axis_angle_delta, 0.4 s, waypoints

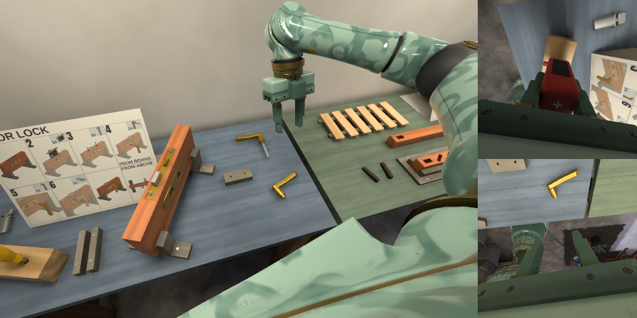R 401 -329 287, -37 4 -93, -7 -100 -1, 48. L 509 465 184, 0 0 -100, 85 -53 0, 42. Base. Camera 106 -34 671, 53 -28 -80, -46 -89 0

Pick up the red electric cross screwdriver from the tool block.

right position: 0.0 0.0 0.0; rotation: -0.42 -0.61 -0.67 0.1
left position: 0.0 0.0 5.1; rotation: -0.17 -0.97 0.19 0.1; gripper: 3.2
base: 0.0 0.0 0.0
